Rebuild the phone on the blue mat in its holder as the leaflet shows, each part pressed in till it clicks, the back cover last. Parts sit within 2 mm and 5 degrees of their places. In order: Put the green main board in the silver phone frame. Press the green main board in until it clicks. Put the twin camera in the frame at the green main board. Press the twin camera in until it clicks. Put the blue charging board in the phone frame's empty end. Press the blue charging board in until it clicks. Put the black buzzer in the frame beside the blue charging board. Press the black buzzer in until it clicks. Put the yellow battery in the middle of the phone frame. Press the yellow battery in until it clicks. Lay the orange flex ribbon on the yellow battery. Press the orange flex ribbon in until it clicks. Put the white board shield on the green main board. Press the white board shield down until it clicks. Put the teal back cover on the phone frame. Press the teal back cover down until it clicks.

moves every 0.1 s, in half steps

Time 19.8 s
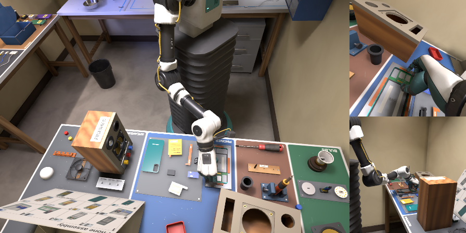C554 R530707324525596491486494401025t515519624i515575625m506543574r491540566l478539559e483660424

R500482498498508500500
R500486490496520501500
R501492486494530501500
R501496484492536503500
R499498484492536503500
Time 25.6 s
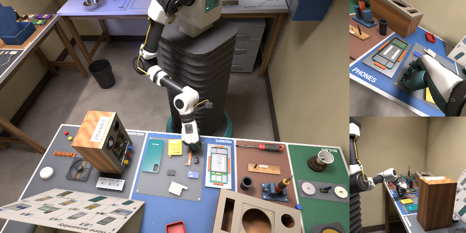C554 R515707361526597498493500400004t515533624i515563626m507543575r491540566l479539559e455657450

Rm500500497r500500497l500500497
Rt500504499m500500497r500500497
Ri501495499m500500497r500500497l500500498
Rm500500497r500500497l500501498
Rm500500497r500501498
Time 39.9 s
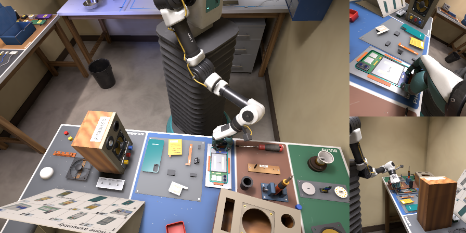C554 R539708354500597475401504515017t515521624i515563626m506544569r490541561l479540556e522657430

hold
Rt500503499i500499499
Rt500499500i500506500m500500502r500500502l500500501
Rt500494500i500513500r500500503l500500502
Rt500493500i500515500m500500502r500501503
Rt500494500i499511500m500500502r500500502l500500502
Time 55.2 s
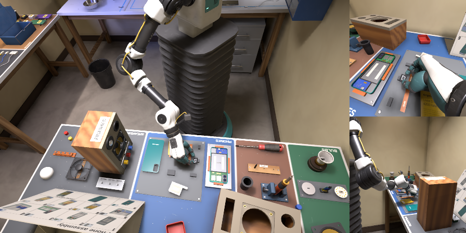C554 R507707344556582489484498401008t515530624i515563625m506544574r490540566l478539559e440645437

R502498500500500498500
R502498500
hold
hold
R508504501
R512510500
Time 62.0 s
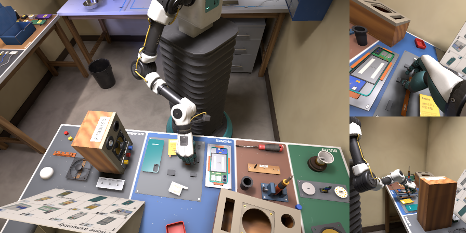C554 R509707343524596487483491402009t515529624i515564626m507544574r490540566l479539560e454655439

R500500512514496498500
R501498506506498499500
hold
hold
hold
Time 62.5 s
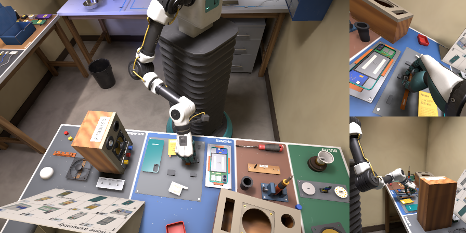C554 R508707345525597493485497401009t515529624i515564626m507544574r490540566l479539560e452654437

R497506496498490500500
R495512495498482500500
R495518497498482500500
R500516498498488500500
R500512502
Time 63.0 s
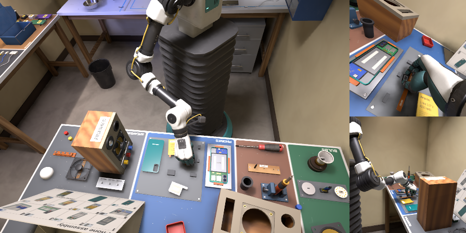C554 R507711344525597495496496400009t515529624i515564626m507544574r490540566l479539560e450652436

R502502502
Rt500501500
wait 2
Ri501494500
hold
Rt500502500i500497499
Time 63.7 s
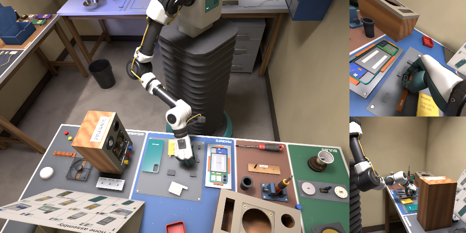C554 R507711344525597495496495400008t515530624i516561626m507544574r490540566l479539560e450652436

Rt500505499i500496498m500500498r500500498l500501498
Rm500500497r500500497l500500497
Rt500505499i500496499m500500497r500500497
Rm500500497r500500497l500500498
Rr500501498l500501498
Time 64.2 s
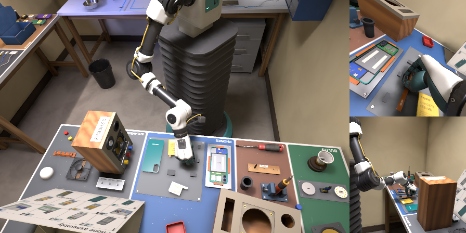C554 R507711344525597495496496400004t515533624i516559625m507544570r490540562l479539556e450652436

Rm500500498
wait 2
R502498500
R502496500
R502494500500502500500
R504494501500510500500
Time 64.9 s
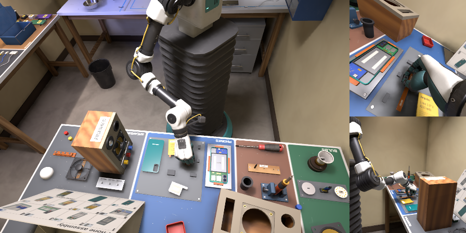C554 R507710344525597495495496400002t515534624i516558625m507544569r490541561l479540555e450652436

R508492501500518500500i500498499r499500499
R510492500500522500500
R508492501500516500500
R506488501500510500500
R504474499
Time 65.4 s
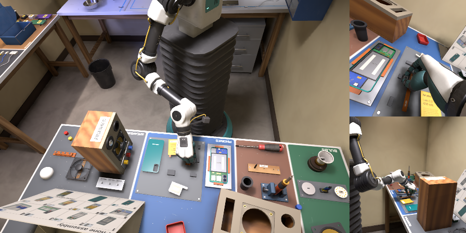C554 R509709344525597491482496402002t515534624i516558625m507544569r490541561l478540555e454655438

R513464506
R533464516500498500500
R560474528500498498500
R582486536499498496500
R586494540499498496500
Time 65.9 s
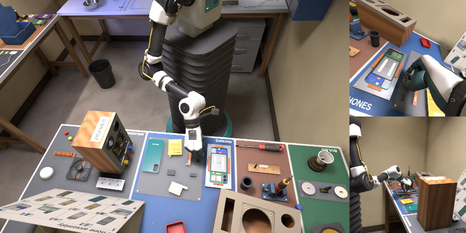C554 R521703349527596491483496402002t515534624i516558625m507544569r490541561l478540555e462659442

R582498538499496496500
R562504530
R540512519500498498500
R518514509
hold
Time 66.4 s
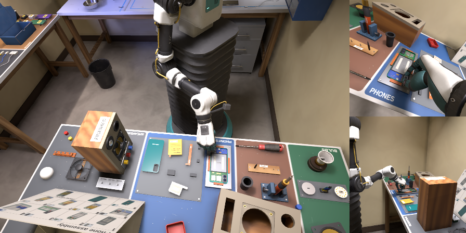C554 R532705355528596491484496401002t515534624i516558625m507544569r490541561l478540555e477664450

hold
hold
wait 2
R502502498500504500500
R502506498500508500500
R502508498
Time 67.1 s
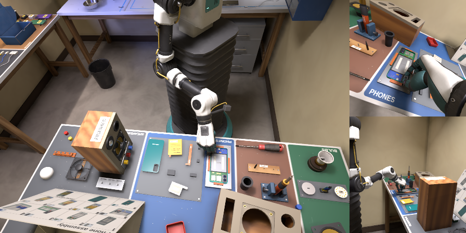C554 R532706354528595491481496402002t515534624i516558625m507544569r490541561l478540555e478665450

R502508500
hold
hold
hold
R502500502500498500500
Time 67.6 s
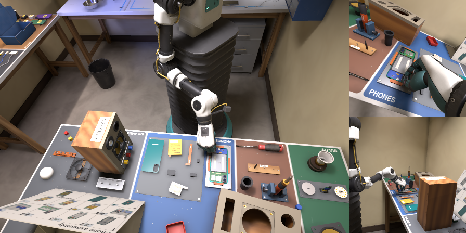C554 R532707354528595490481496402002t515534624i516558625m507544569r490541561l478540555e479665450

R502500502500496500500
R500500502500496500500
hold
hold
hold
Rt500501500i500499500
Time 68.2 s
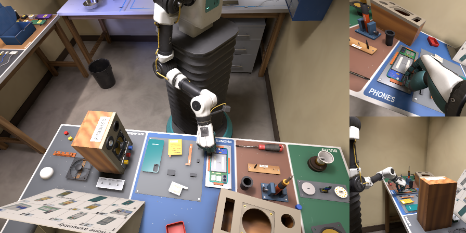C554 R532707354529595491483496402002t515534624i516558625m507544569r490541561l478540555e478665450

Rt500496500i500504500m500500502r500500502l501500501
Rt499491501i499509501r500500505l500500502
Rt499490501i499511501m500500502l500500503
Rt499489501m499500502r500500502
Rt499488501m499500502r500500501
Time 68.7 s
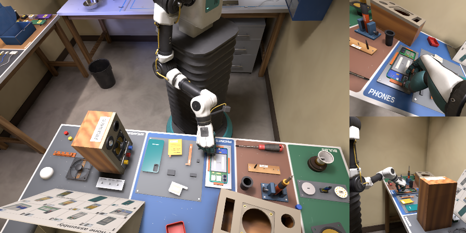C554 R532707354528595491483496402010t516532623i515569626m507544571r490541565l478540558e478664450

Rt499487501m500500502
Rt499486502l501499501
Rm500500501
Rt500501500m500499501
R502492500t500505500
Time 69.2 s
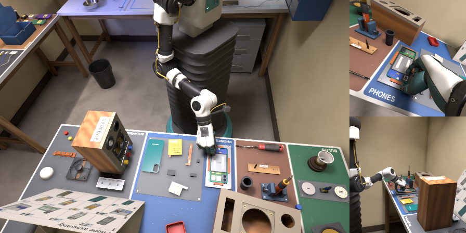C554 R532707354528595491483496402023t515519625i515570626m506544573r490540566l479539559e478665450

R502484500
R502482498498500500500t500503500
R501486492496500503500
R498492488495500505500
R498496486495500505500
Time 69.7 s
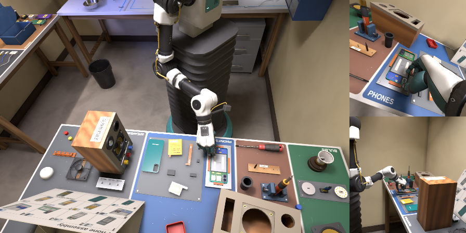C554 R531705353527596489483494402018t515524625i515570626m506543574r490540566l479539559e478665450

R498498486495500505500
R497498484493502505500
R498502488
R499510492496500503500
R500518498
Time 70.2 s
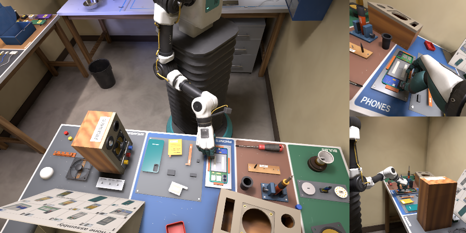C554 R530706349524596485483489402018t515524625i515570626m506543574r490540566l479539559e479665448

R500524500498500500500
R500534502
R500542502
R500546500
hold
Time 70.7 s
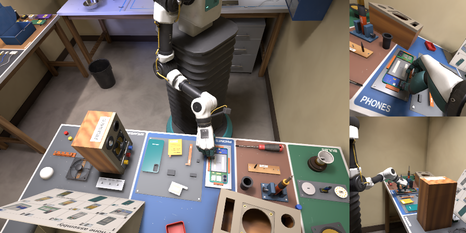C554 R531707350525596484483488402016t515525623i515570626m506543574r490540566l479539559e479664447

hold
R497528496t500492501i500506499
R496508499t500477501i500518499
R492478499498502502500t500468500i500521500
R483452507498500500500t500466499
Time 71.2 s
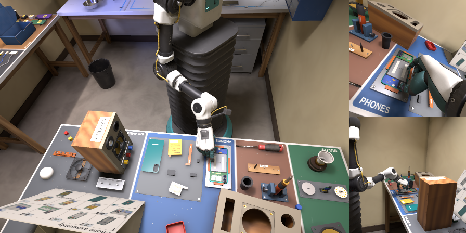C554 R530706349524596486483490402038t516511625i515586625m506543574r490540566l479539559e478665447

R462452515500496500500t500477497
R445472522502494500500t500499500
R433494522504492499500t500509502
R432500520504492499500t500510502
R434502518504492499500
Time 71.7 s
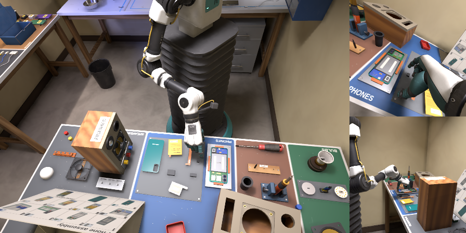C554 R516700353525596489488492401054t515499624i515592626m506543574r490540566l479539559e457658446

R436502515504494501500t500503500
R436502517506494501500
R436500517506494501500
R436502517506492499500
R434502518504492499500
